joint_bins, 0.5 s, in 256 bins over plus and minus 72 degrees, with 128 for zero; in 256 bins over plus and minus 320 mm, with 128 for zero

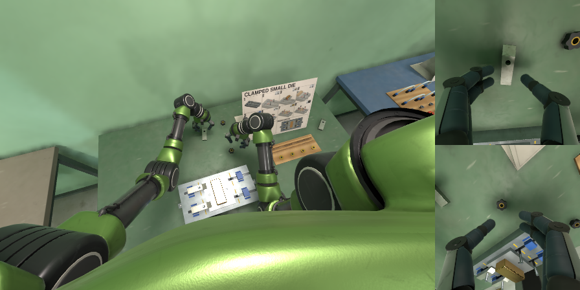R joints 8 -10 126 36 -95 126, 417 -203 130, 0 0 -100, -56 -83 0, 40, tips 0 -30 146, 12 27 146, -12 28 147. L joints -22 29 65 39 -86 101, 585 -61 66, 0 0 -100, -19 -98 0, 45, tips 0 31 146, 12 -30 147, -12 -30 147. Torso joints 731. Base. Camera 93 -17 855, 42 -11 -90, -25 -97 0

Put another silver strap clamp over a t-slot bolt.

128 128 128 128 128 128 82 128 128 128 128 128 128 128 128 128 128 129 122 128 132 125 84 128 127 128 128 129 128 128 129 128 128 128 128 128
